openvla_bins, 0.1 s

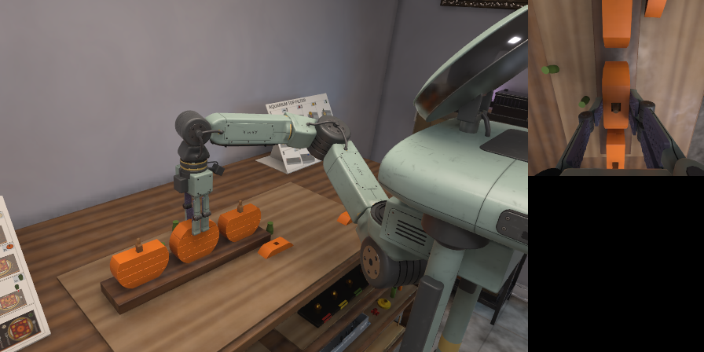R -174 116 974, -6 91 41, 68 34 -65, 37. Base. Camera 654, 6 -91 -41

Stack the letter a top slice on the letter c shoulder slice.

128 128 128 128 128 128 124 128 128 128
